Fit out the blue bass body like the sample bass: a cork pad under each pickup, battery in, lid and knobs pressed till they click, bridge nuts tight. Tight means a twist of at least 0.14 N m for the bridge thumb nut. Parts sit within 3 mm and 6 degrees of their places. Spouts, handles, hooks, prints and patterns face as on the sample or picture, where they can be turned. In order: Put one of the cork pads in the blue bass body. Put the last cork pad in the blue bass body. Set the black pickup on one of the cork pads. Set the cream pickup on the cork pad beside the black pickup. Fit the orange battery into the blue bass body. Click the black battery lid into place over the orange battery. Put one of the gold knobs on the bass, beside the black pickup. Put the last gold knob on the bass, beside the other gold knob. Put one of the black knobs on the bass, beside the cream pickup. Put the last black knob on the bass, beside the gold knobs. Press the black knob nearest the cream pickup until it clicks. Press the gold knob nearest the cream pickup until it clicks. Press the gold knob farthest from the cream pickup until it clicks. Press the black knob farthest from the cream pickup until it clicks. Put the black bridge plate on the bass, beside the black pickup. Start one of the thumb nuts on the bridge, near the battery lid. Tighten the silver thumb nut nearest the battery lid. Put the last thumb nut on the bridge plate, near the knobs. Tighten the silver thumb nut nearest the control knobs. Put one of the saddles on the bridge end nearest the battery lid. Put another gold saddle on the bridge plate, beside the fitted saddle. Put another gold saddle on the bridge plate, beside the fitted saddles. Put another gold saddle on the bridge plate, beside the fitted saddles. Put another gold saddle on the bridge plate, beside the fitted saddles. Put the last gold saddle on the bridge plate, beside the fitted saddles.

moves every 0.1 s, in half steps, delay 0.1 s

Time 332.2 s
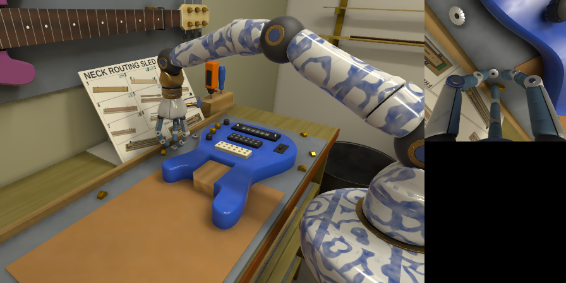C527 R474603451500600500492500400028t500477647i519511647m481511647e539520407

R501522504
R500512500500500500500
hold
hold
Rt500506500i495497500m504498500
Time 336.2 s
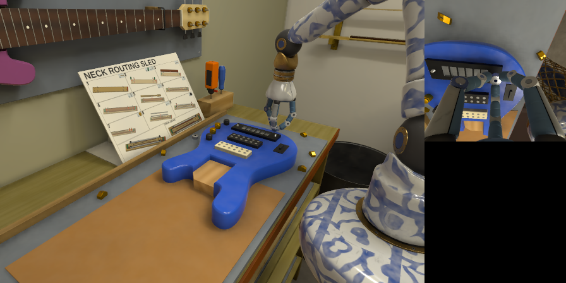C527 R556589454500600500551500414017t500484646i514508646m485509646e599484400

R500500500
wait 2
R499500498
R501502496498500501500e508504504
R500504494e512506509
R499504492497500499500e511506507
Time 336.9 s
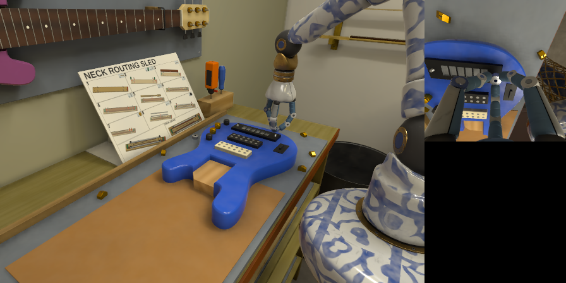C527 R556590454500600500551500414017t500484646i514508646m485509646e599484400

R498504494e506504506
R497504497
R500504500
R500506500
R500506500
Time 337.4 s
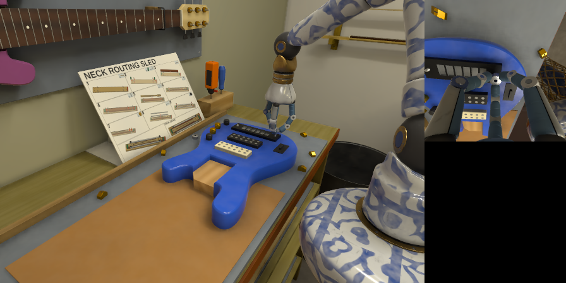C527 R556591453501600499551498414017t500484646i514508646m485509646e601485402

R500504500
R500504500
R500504500
R500504500
hold
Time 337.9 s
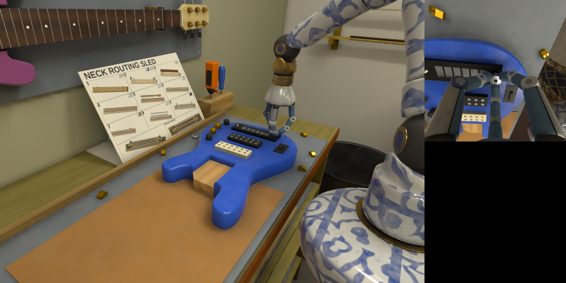C527 R556592453501600499551498414017t500484646i514508646m485509646e601486403

R500502500
R500504500
R500504500
R500500500
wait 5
R500500500500508500500
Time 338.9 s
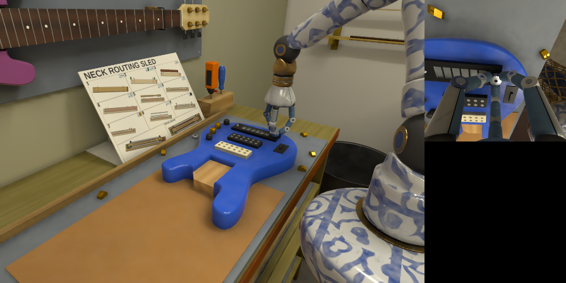C527 R556593453501600499551498414016t500485646i514508646m486509646e601486403

R500500500500518500500t500506497i491495495m511494494
R500500500500534500500t500507497i490495495
R500500500500552500500
R500500500499576498500m511493494
R500500500499596498500m510493494
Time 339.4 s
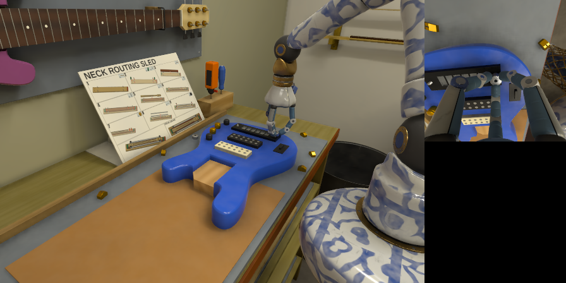C527 R556593453500600499528499404016t500485646i515508646m486509646e599485402

R500500500499606498500
R500500500499608498500
R500500500501608497500
R500500500501608497500
R498500501499610498500
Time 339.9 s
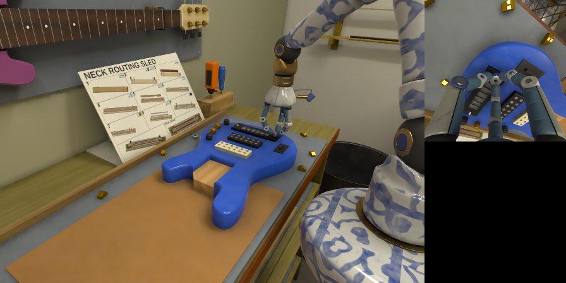C527 R556593452500600499437499422016t500485646i515507646m487509645e591482399

R499500503499610498500
R499500503499608498500i488497495m509493495
R499500503501608497500
R499500503501608497500
R499500503501608497500
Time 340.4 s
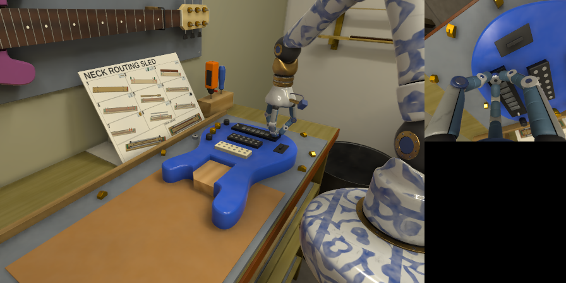C527 R556593452500600498401501514016t500484646i515507646m487508645e584481396

R501500502499608498500
R501500502502608499500
R501500504501608497500e485500495
R501500504501608497500
R501500504501608497500
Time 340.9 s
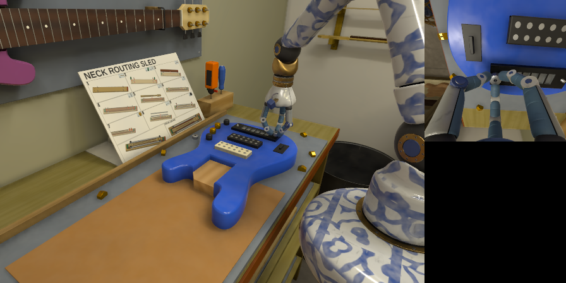C527 R556593452501600498461502592016t500484646i515507646m486508645e578481394

R501500502502608499500
R501500504502608499500
R503500503501608497500
R503500503501608497500i490498496
R503500503501608497500
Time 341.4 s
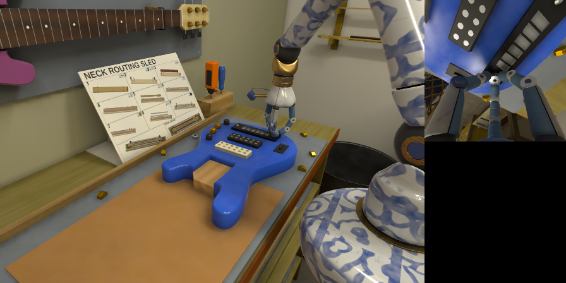C527 R556593452500600499558501582016t500483647i514507646m486507645e572481391

R503500503501608497500
R503500503501608497500
R503500501501608497500
R503498501501610497500
R503498501501608497500e481504494
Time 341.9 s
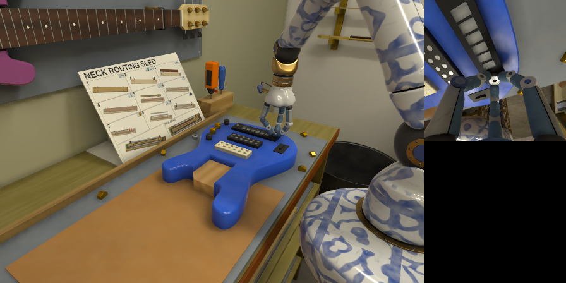C527 R556593452500600498600500493016t500483647i513507646m485507646e566482389

R503500501501608497500
R503500501501610497500t500508496i492496496m512495494
R503498501501600497500
R503498501502562499500
R503498501500522500500
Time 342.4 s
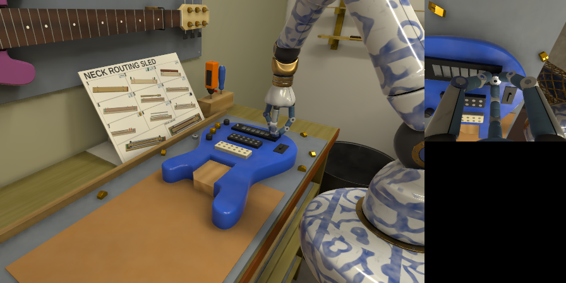C527 R556593452500600498548498412016t500485646i513508646m485509646e559484387

hold
hold
R500500500500500500500
hold
hold
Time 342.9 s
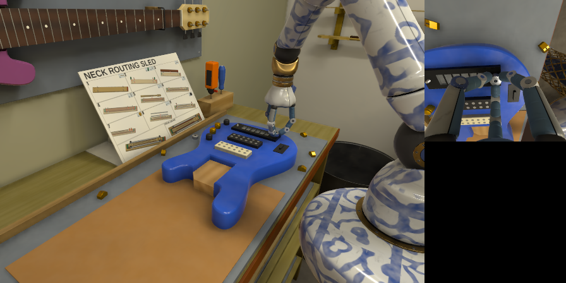C527 R556593452500600498538498408016t500485646i514508646m485509646e558484387

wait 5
Rt500506497
R503498501500498500500t500503499i496498498m505497498
R503498501500494500500t500499500i501500500m500500501
R503498501500492500500i501501500m499501500
R503498501500490500500t500498500i502501500
R500500500500482500500t500498500i502501500m499501499
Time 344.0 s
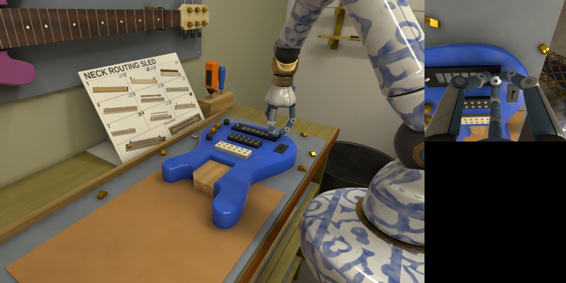C527 R556593452500600498542498409019t500483646i515509647m484510647e559484387

R500500500500468500500t500497500i503502500m498502499
R500500500500436500500t500496500i503502500m497503499
R500500500501408502500
R500500500499394503500i503501500m499501500
R500500500498392501500t500499500i502501500m500499501
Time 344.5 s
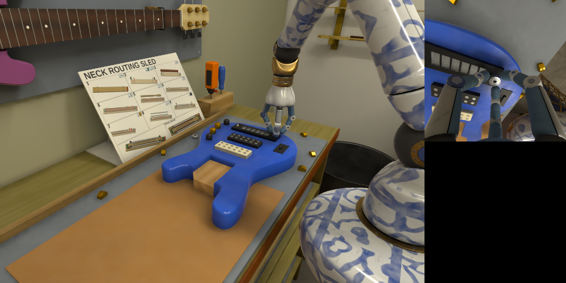C527 R556593453500600499579499438027t500479646i518511647m480512646e562483388

R500500500498392501500t500499500
R500498500499392503500
R500498500499392503500t500499500
R500500500499390503500
R500500500499392503500
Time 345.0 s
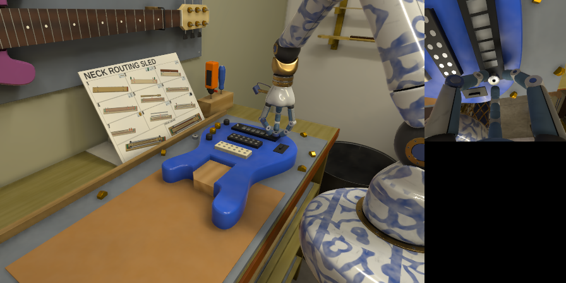C527 R556593453501600498594500535029t500478646i520511647m480511647e569482390

R500500500499392503500
R499500498499392503500
R499500498501392502500
R500500500501392502500
R500500500498392501500
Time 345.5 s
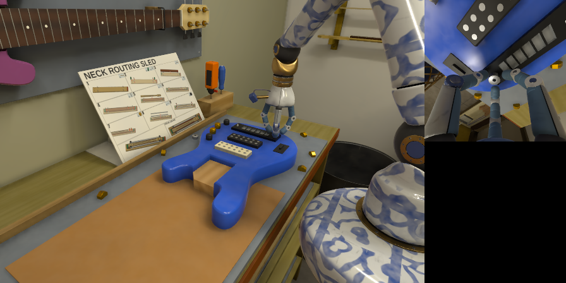C527 R556593453500600499518501598029t500477646i520512647m480511647e575481392

R500500500498392501500
R500500500499392503500
R500498500499392503500
R500500500499392503500
R500500500499392503500
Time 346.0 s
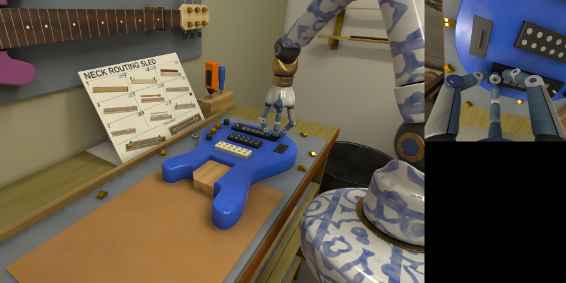C527 R556593453500600499433501574029t500477646i520512647m480511647e581481395

R500500500501392502500
R499500498501392502500
R499500498501392502500e528504513
R500500500501392502500
R500500500499392503500
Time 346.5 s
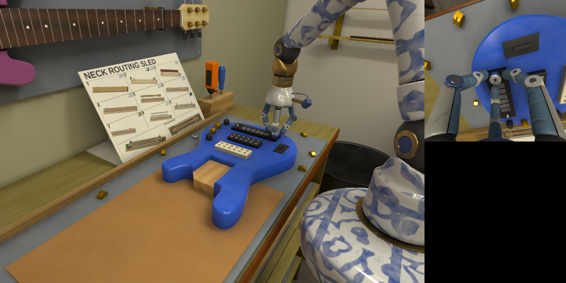C527 R556593452500600499404500471029t500477646i520512647m480511647e587481397

R500498500498392501500
R498498501501392502500
R500500500501392502500
R500500500501392502500
R500500500499392503500
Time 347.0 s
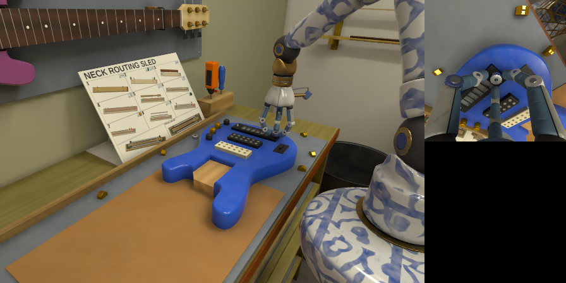C527 R556593453500600498465499406029t500477646i520512647m480511647e594483400

R499500498499396503500
R500500500501426502500
R500502500501458502500
R500502500500482500500
R500500500
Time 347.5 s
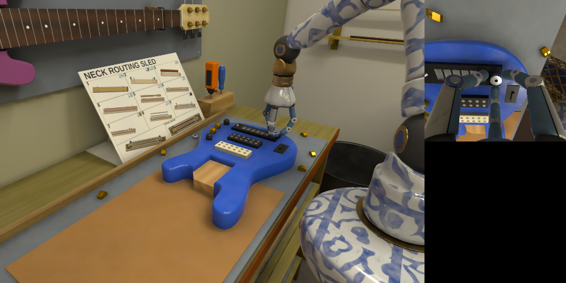C527 R556593453500600498549498413029t500477646i520512647m480511647e600486403

hold
hold
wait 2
R499502498
hold
R500502500
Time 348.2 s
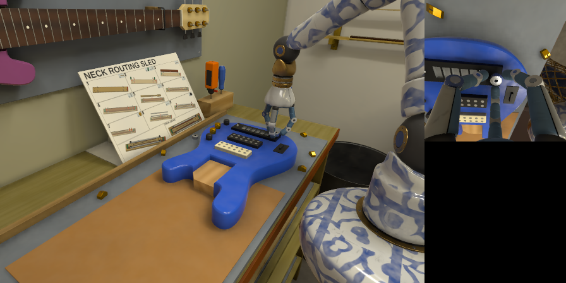C527 R556594452501600498551498414029t500477646i520512647m480511647e600486403

R500502500
R500502500
R500502500
R500502500
R500502500
R500500500
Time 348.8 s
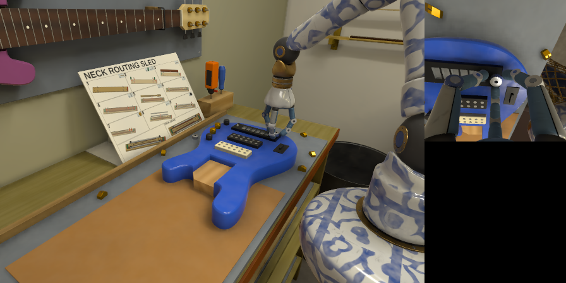C527 R556594453501600498551498414030t500477646i520512647m480512646e600486404

Rm499501500
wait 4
R500500500500502500500t500502500i498498500m502499500
R500500500500504500500t500507500i493496500m507496500
R500500500500506500500t500504501i497498500m503498500
R500500500500510500500t500503499i494497498m505497498
R500500500500518500500t500503498i493496496m506497497
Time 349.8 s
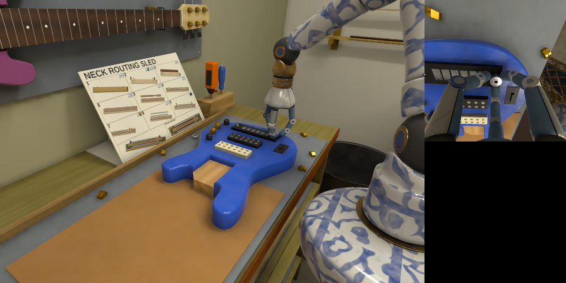C527 R556594453501600498548498412021t500482646i517510647m484509646e600486404

R500500500500532500500m505497497
R500500500500564500500t500505498i492495496m506496497
R500498500499594498500i491495496m507496497
R500498500499608498500t500506498i490495496m508495497
R500498500501610497500i490495495m508495496
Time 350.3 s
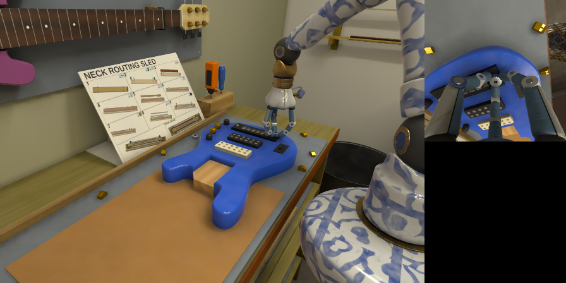C527 R556594452500600498503498400017t500484645i515508646m486508645e596484402

R500498500501610497500i489495495
R500500500499610498500t500506497
R500500500499612498500
R501498502499610498500i490496495m508496496
R501498502499610498500
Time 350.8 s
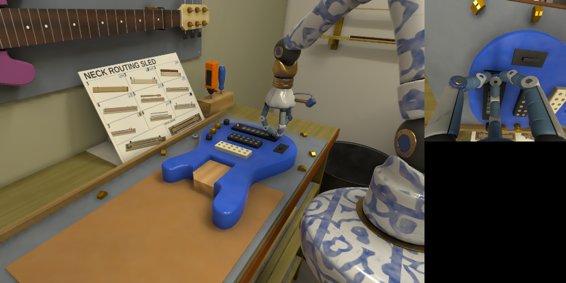C527 R556594452500600498410499457016t500484645i515508646m486508645e588482398

R498498501501610497500
R498498501501610497500
R501498502499610498500
R501498502499610498500
R501498502501610497500
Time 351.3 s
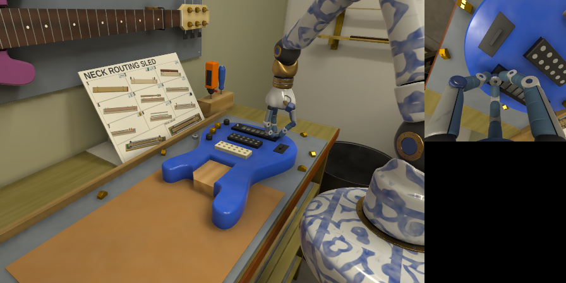C527 R556594452500600498417501556016t500483645i515508646m486507645e581481396

R501498502501610497500
R501498502501612497500e483500493
R501498502501610497500
R501498502501610497500
R501498502502610499500
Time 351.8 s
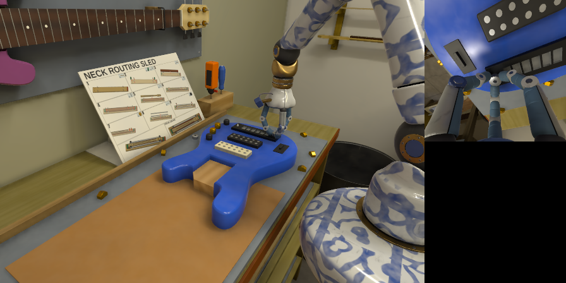C527 R556594452501600498506502600017t500483646i515507646m486507645e576481393

R501498502502610499500
R501498502501610497500
R501498504501610497500
R501498504501610497500
R503498501501610497500t500508497i491498496
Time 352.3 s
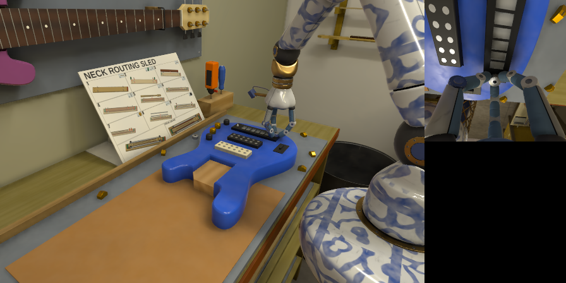C527 R556594452500600498589500545017t500483646i514507645m485507645e569482391

R503498501501610497500
R503498501502610499500
R503498503501610497500
R503498503501610497500t500506497i492495496m510496495e476508494
R503498501501610497500
